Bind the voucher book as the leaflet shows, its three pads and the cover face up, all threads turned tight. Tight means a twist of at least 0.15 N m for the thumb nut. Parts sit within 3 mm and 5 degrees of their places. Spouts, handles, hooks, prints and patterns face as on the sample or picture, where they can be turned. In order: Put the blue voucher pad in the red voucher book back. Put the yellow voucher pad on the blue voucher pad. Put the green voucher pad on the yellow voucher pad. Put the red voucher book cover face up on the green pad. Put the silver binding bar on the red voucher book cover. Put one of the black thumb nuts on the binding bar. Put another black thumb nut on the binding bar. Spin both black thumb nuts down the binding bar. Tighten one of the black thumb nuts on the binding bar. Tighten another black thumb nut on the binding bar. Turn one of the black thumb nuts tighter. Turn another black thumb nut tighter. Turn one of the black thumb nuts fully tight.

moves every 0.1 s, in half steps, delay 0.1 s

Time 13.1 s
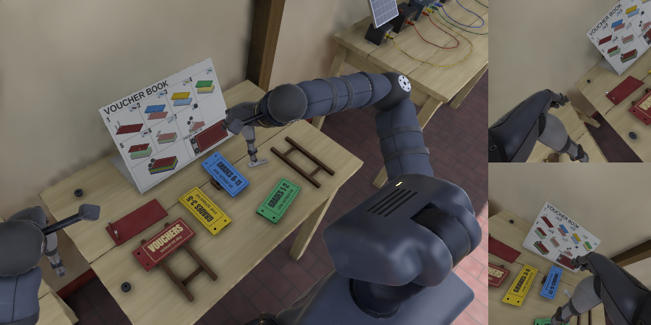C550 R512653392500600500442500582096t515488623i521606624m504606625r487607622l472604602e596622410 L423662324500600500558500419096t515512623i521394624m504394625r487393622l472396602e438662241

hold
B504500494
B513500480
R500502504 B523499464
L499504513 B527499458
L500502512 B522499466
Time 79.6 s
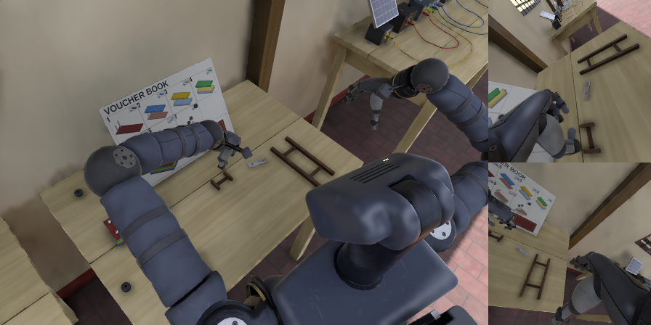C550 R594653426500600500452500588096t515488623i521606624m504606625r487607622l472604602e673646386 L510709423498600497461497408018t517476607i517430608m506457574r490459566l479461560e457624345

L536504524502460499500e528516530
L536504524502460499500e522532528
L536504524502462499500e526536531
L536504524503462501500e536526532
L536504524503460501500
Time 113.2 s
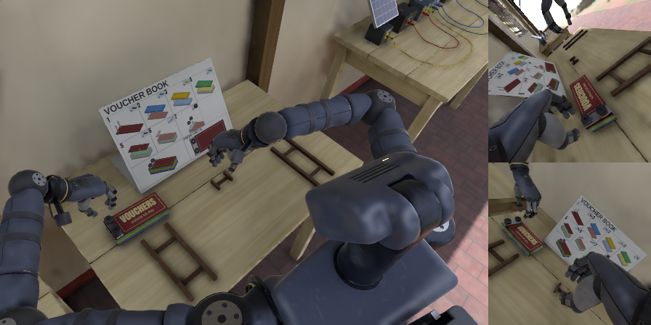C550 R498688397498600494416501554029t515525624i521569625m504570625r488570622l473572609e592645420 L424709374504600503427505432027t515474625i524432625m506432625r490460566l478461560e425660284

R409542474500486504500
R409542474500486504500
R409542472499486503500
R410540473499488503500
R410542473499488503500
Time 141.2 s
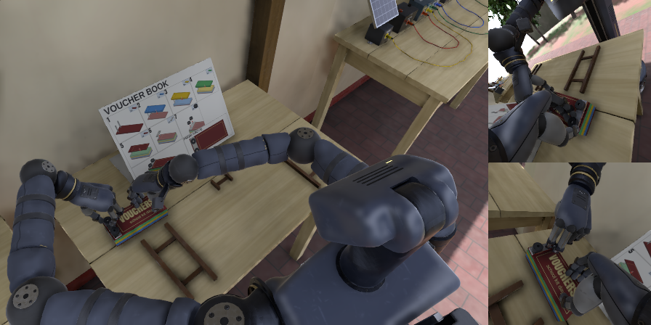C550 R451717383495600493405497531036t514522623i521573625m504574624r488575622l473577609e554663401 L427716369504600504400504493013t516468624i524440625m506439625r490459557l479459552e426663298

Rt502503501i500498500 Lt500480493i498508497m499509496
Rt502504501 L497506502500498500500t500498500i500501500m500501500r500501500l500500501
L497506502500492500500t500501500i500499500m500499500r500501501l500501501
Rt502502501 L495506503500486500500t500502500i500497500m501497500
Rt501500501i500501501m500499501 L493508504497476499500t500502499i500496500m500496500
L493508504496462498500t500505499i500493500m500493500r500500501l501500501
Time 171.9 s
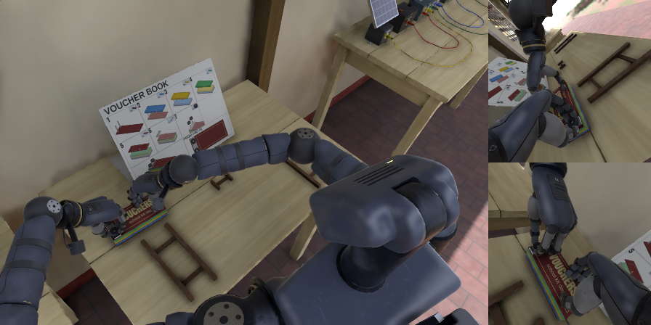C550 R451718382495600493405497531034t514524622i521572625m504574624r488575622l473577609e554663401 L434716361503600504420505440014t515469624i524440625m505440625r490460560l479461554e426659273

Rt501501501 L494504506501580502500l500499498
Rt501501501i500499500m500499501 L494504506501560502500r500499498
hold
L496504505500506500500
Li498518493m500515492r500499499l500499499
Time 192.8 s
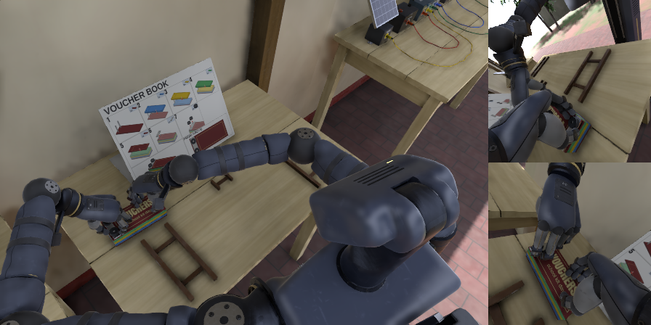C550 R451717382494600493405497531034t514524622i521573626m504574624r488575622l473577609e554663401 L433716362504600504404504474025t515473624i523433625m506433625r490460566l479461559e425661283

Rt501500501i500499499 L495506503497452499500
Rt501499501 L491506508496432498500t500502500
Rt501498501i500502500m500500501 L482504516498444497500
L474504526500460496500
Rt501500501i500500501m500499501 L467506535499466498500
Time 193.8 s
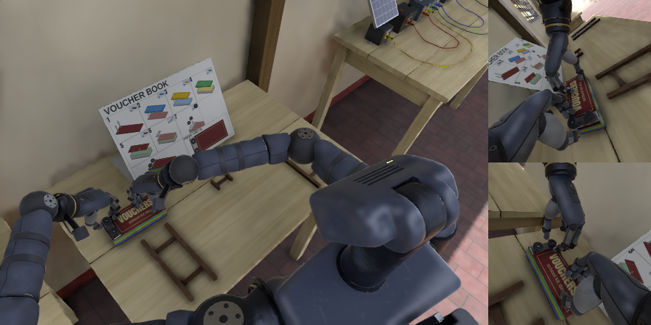C550 R451718382494600493405497531031t514525622i521569625m504574624r488575622l473577609e554663401 L426716369504600504447505416025t515473624i523433625m506434625r490460566l479461559e426660272

Rt501499501 L495506503499486498500t500496500i500505500m500505500
Rt501498501i500502500 Lt500496500i500505500m500505500
Rt501497502 Lt500501500i500505500m500501500
Ri500501500m500500501 L493506504500504500500t501488496i499505498m500506497r500500499l500500499
Rt501499502 L493508504500516500500t503472489i498512495m500513493r500500497l500500497
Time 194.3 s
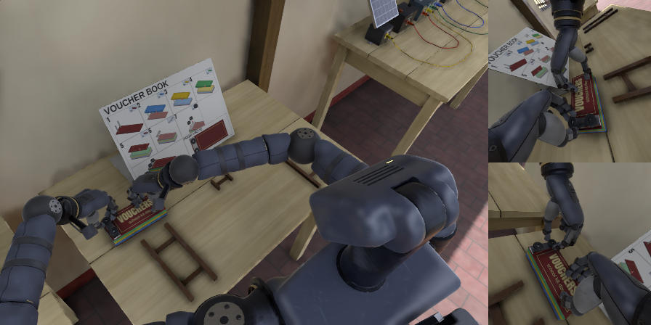C550 R451718382494600493405497531033t514524622i521572625m504574624r488575622l473577609e554663401 L427715369504600504455505411018t515471625i524438626m506438626r490460566l479461559e426659271

L493508504500534500500t504466485i497515494m499516492l501500497
Ri500499500 L495506503501556502500t503472489i498513495m499513494r500500497
L496506505502574503500i498514495m499513494r500500497l501499498
Rt501499501 L496506505501584502500t501472488i498516494m500513494l501500498
L498506504501572502500t499468485i498519493m500514493r500500497l500500498e501508570
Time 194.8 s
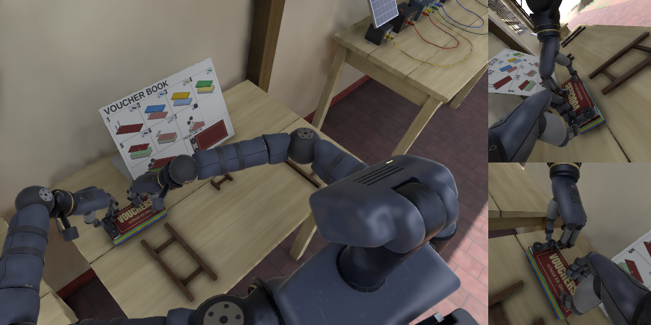C550 R451718382495600493405497531033t514525622i521572625m505574624r488575622l473577609e554663401 L426716369503600504419505442013t519467624i523437625m505440624r490460561l479460556e425662285

Rt501498501i500501500 L497506502500540500500t498465482i497521491m500515492l500500498
Lt497463481i497522491m500515492r500499497l500500498
Li496521491l500499498
Rt501500501i500499500m499499501 Lt496464481r500499498l500499498
Rt501503501 L498504504500506500500
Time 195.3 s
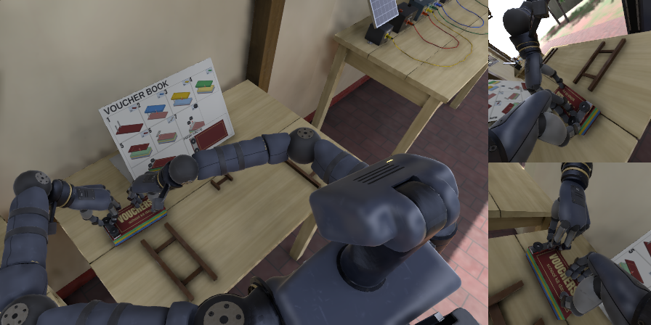C550 R451718382495600493405497531033t515524622i521572625m505574624r488575622l473577609e553662401 L426716369504600504407505464011t521466623i525438625m503441624r490459558l479460553e425663290

Ri500498500 L498504504500522500500
L498504504500530500500t495465482m502516492r499499499l500499499
Rt501502501i500499500
Rt501501501i500501500 L498504504498506501500t494465481r500499499
Rt501500501
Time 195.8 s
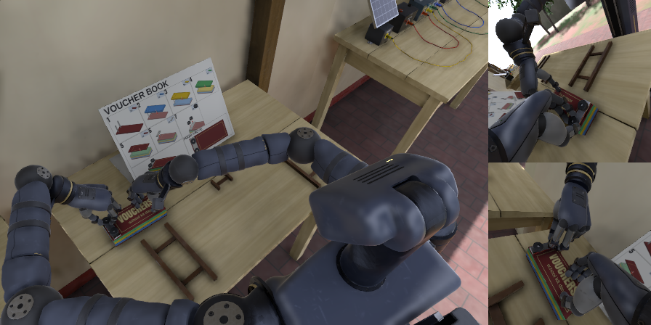C550 R451718382494600493405497531032t514524622i521571625m504574624r488575622l473577609e554662401 L426716369504600504403505478011t521466624i524438625m504442624r490458556l478458551e426663294

Rt501499501m500500501 L497506502t493464481r500499499
Rt501499502 L495504503
Lt492464481
L495506503500500500500
hold
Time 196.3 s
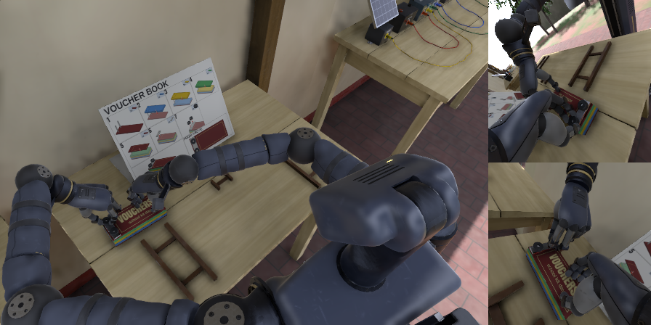C550 R451718382494600493405497531033t514524622i521571625m504574624r488575622l473577609e554662401 L426716369503600504402504479012t520466624i524438625m504441625r490457556l478458551e426663294

Lt493474489i497515495m501512494
L498506504497500499500t497492498i499504499m501504499
Ri500501500 L498506504497496499500t500501500i500499500m500499500
Rt501498501 L498506504497490499500t500502500i500498500m500498500
L498506504499482498500t500502500i500497500m499496500
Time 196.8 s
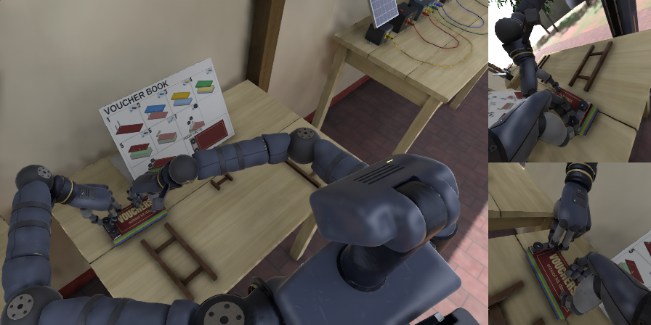C550 R451718382495600493405497531033t514525622i521572625m504574624r488575622l473577609e553662401 L426716369503600504403504477014t520468624i524437625m504441625r490457555l478458551e426663293

L495506503498468497500t499503499i500495500m500494500r500500501
Rt501501501i500499500m500499501 L495506503498450497500t497506500i500495500m501491500r500501502l500501501
Rt501503501i500498500 L495506503496430498500t496506500i500497500m502494500r500502506l501502505
Rt501504501i500497500m500498501 L495506503496414498500t495497501i500505500m502504501r500502510l501503509
L493504504498406497500t497495500i500505500m501504500e504476420
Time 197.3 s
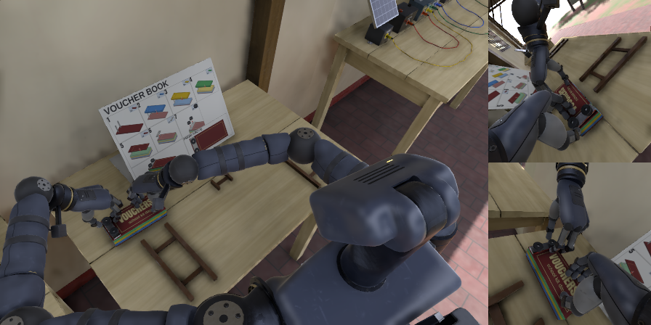C550 R451718382494600493405497531033t514525622i521571625m504574624r488575622l473577609e554663401 L427716369503600503424504435029t517476624i524431625m505432625r490459560l478460554e425662278

Rt501503501i500499500 L495504503500414496500i500506500m501505500e505472433
Rt501501501i500501500m500499501 L496504505500448496500t500495500i500506500m500506500
Rt501499501i500502500 Lt500498500m500505500
Ri500502500 Lt500501500i499506500m500500499
Rt501497502i500502500 L493506504500502500500t501496499i499502499m500502499
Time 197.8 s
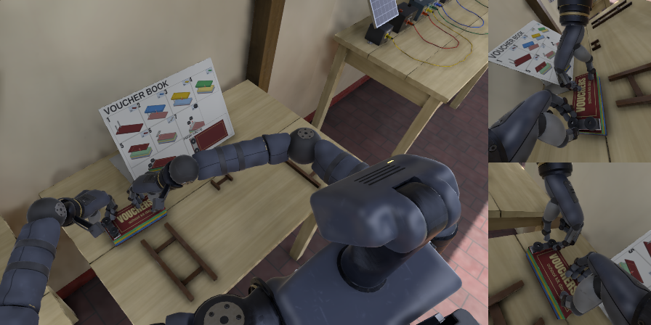C550 R451718382494600493405497531032t515525622i521571625m505574624r488575622l473577609e554663401 L427715369504600504464505407017t514472625i524440626m506439626r490460566l479461560e426658270

L493506504500512500500t502478493i498509497m500510496r500500498l500499498
L492506503500528500500t504466487i497514494m499516493r500500497l501500497
Rt501499501 L493506504501548502500t504467486i497516493m499516492l501500497
Rt501500501i500499500 L494506506501566502500t503469487r500500497l501499497
Rt501501501 L496506505501574502500i497517493r500500497l501500497
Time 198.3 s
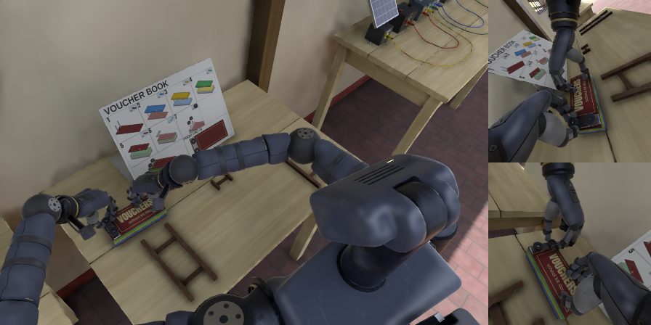C550 R451718382495600493405497531033t515525622i521572625m505574624r488575622l473577609e554663401 L426716369503600504441505420014t518468624i524439626m506440625r490460563l479461557e425660277

Rt501502501i500498500 L498506504501574502500t499466485i497520492m500516492l500500498
Rm499499501 L497506502501574502500t496463481i496523490m500516491r500500497l500500498
L498506501501568502500t495459478i496524489m499517490l500500498
L497506499500542500500t494459478r500499497l500499498
Rt501501501 Lt491459478i499526488l500499498
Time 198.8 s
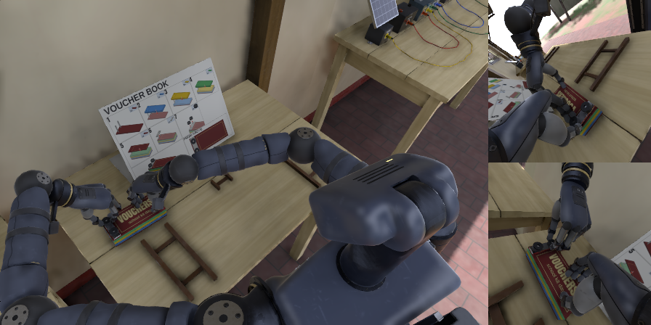C550 R451718382494600493405497531033t515524622i521571625m504574624r488575622l473577609e554662401 L426716370503600505406505467013t525468624i520438626m508443625r490460560l479461554e426664291

Rt501500501i500501500 Lt489458478m497515492r500499498
Rt501499501m500500501 Lt488459478i499525489m497515491l500499499
Rt501498502 L495504503500500500500t488459478i495522490r500499499l500499499
Ri500501500 Li494520492m502517490
Lt492462479i493518492m504518489r499499499l500499499
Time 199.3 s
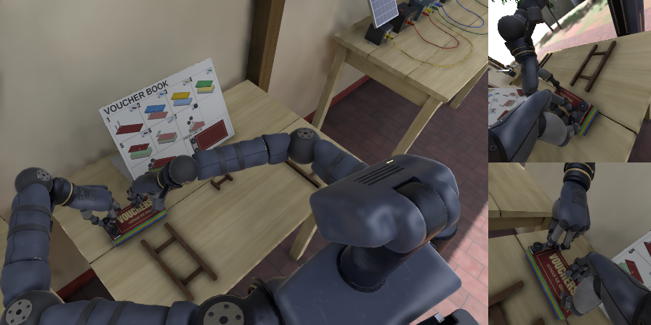C550 R451718382495600493405497531033t514524622i521571625m504573624r488575622l473577609e553663401 L426716368504600504404505473008t520466623i526442625m501443624r490458557l478459551e426664292

R503546505 L497504514
L499504513
Lt491462479i496524489r500499499
hold
Rt501499501 Lt496480492i499513495m502511494
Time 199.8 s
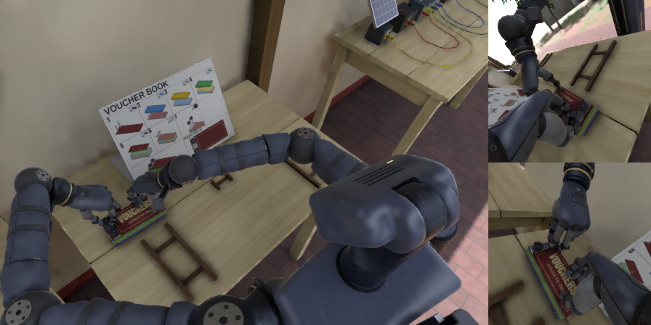C550 R451718382495600493405497531033t515525622i521572625m504574624r488575622l473577609e554662401 L426716369504600505404505473011t520466624i522439626m503442625r490458556l478458551e426664292

Lt500499500i501500500m500501500r500501500
Lt500501500i501498500m500498500
Lt499502500i500496500m499497500
R500546504 L495506508t498502499i500496500m499495500
Lt496503500i501495500m500493501r500501502l500501501
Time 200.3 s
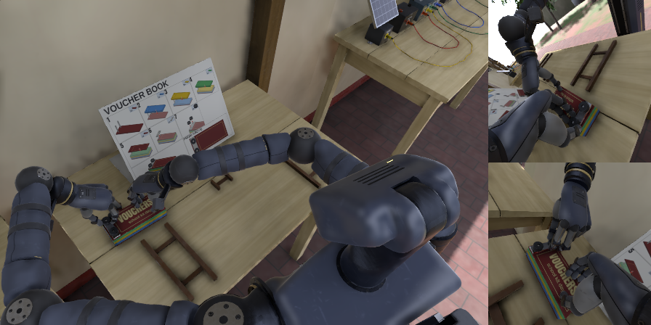C550 R451718382494600493405497531033t515525622i521572625m504574624r488575622l473577609e554663401 L427716370504600505404505474017t522471624i522437626m503441625r490458556l478458551e426664293

Rt500500501i500499500m500499501 Lt494503500i501497500m502494501r500501503l500501503
Rt500501501 Lt492502500m503496500r500501507l501502506
Lt493501500m503498500l500501504
Lt498500500i500501500
Lt500499500r500500502l500500502
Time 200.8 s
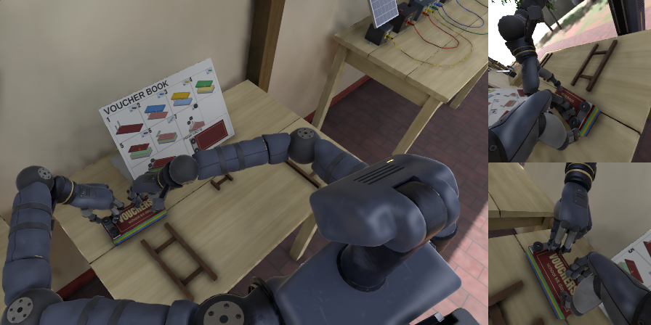C550 R451718383494600493405497531033t515525622i521572625m504574623r488575622l473577609e554663401 L427716370503600505404505474026t514474624i523433626m505433625r490460563l478460556e426664293

Lm501500500r500500502
Lt501499500r500500502
Lr500500502l501500502
hold
Rt500500501
Ll500501501
R502544503 L494506501t500508500i500491500m500491500
R502538503e503528498 L494504499497500499500t500509500
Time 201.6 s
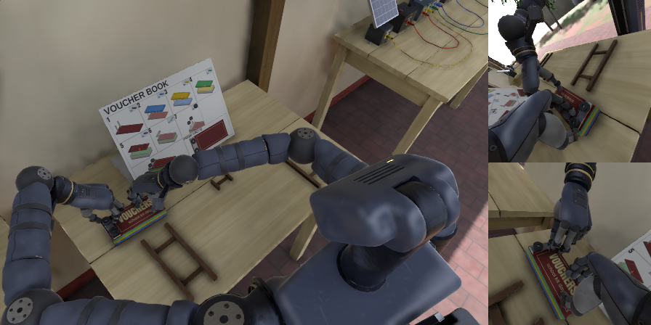C550 R451718383494600493405497531032t515525622i521571625m504574623r488575622l473577609e554663401 L426716370503600505404504473028t515474624i523432626m506432625r490460566l478461559e426664293

R502530503e506528499 L494502499
R502524503e507522500
R502514503e504518500 L497496502
R504504502t500499501i500501500 L498484501
R513488501t500497501i500502500m499501501r500501500l500501500 L494470494t500507501i500493500m500493500
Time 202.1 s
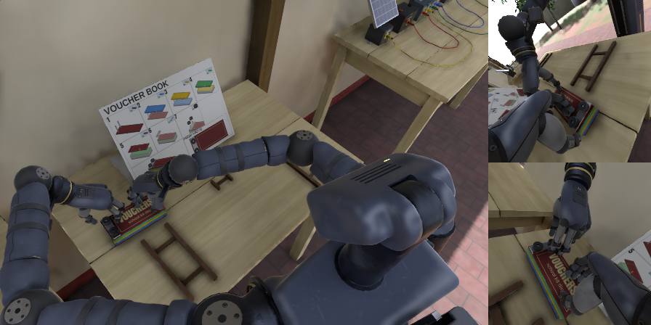C550 R451717383495600493405498531032t515525623i521571625m505574624r488575622l473577609e554665401 L426715369504600504404504473042t515482624i523425626m506424625r490460566l478461560e426664292

R528464499t500492502i500506501m499505502r500504500l500504500 L490454480t500509501i500491500m500491500
R549446495t500487502i500511501m500509501r500508500l500508500 L482442459t500508500
R568442493t500487501i500511500m500509500r500509500l500506500 L472440440
R580448492r500506500l500504500 L463448429
R585456492m500503500l500503500 L460458424
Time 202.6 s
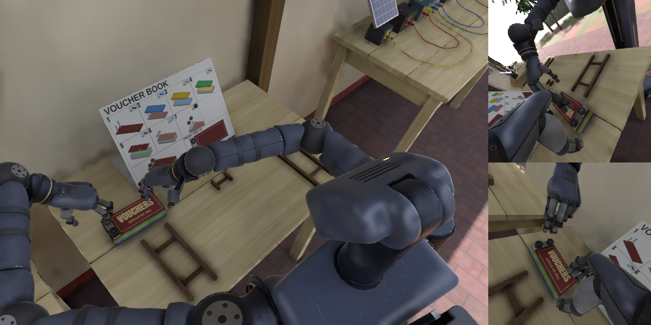C550 R465705381495600493405497532057t515511625i521583625m504583625r487584622l472584609e566659410 L419700357503600504404504473060t515491624i523416626m506416625r490460566l478461560e425658282

R574470494 L465468432
R554482497 L475480449
R531490497 L485492472
R512496500 L494498490
hold
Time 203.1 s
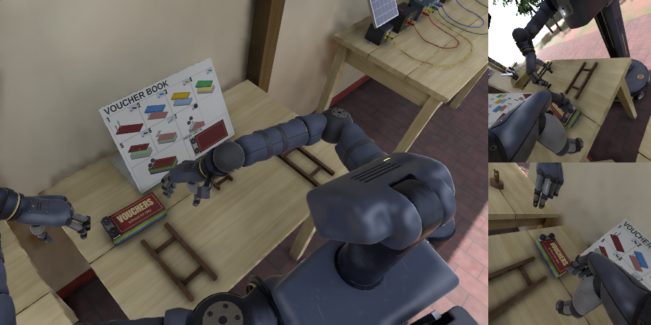C550 R478700380495600493405497532060t515509625i521584625m504584625r487585622l472587609e575656415 L413695346504600504404505473060t515491624i523416626m506416625r490460566l478461560e425656275

hold
hold
R502500499
hold
L502498499
L505496497
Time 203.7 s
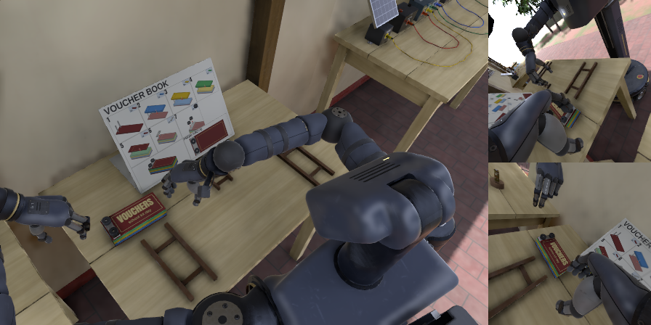C550 R478700380495600493405498532060t515509625i521584625m504584625r487585622l472587609e575656415 L413695346504600503404504473060t515491624i523416626m506416625r490460566l478461560e425656274

hold
hold
hold
hold
hold
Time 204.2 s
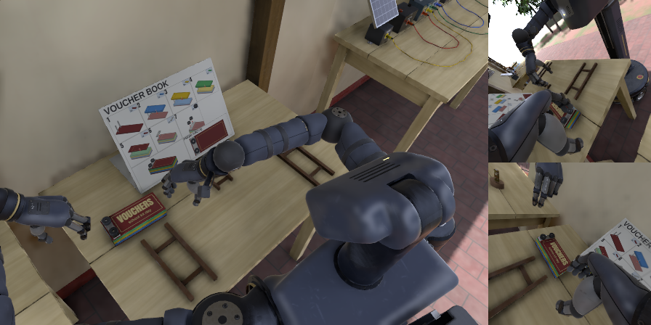C550 R478700380495600493405498532060t515509625i521584625m504584625r487585622l472587609e575656415 L414694345504600503404504473060t515491624i523416626m506416625r490460566l478461560e425656274

hold
hold
hold
hold
hold
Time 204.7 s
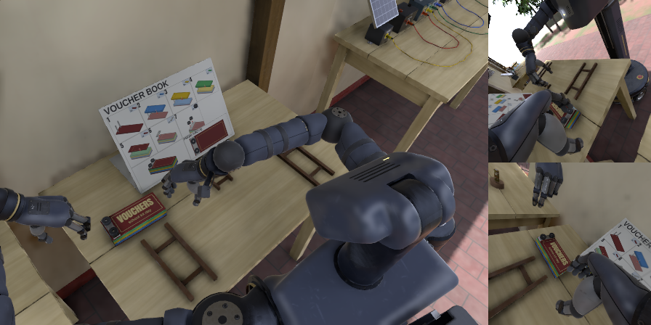C550 R478700380495600493405498532060t515509625i521584625m504584625r487585622l472587609e575656415 L414694345504600503404504473060t515491624i523416626m506416625r490460566l478461560e425656274

done
